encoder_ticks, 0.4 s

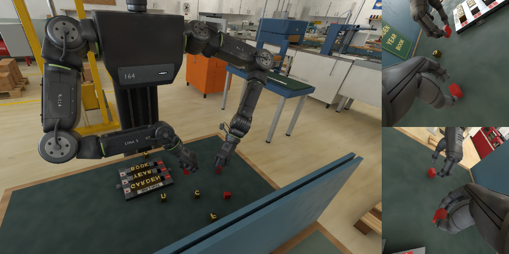R joints 29 20 -84 111 13 -63 33, 294 84 936, -3 -3 -100, 54 84 -4, 19, tips 12 22 104, 21 53 105, 6 55 105, -8 33 49, -18 34 44. L joints 44 72 -101 112 74 -13 -33, 305 240 907, -1 -1 -100, -40 92 0, 38, tips 13 -14 104, 20 -64 105, 5 -65 106, -8 -33 55, -18 -33 50. Torso joints 923. Base. Camera 751 -171 1474, -73 42 -54, 46 88 5
2382,2281,1087,3312,2201,1333,2419,19,12,22,104,21,53,105,6,55,105,-8,33,49,-18,34,44,2551,2871,897,3317,2894,1905,1675,38,13,-14,104,20,-64,105,5,-65,106,-8,-33,55,-18,-33,50,923,0,0,2048

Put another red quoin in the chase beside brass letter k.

2240,2297,1143,3389,1988,1151,2657,4,14,38,100,19,45,103,5,49,102,-8,34,47,-18,34,43,2552,2870,896,3316,2896,1905,1674,38,13,-14,104,20,-64,105,5,-64,105,-9,-33,55,-18,-33,50,924,0,0,2048
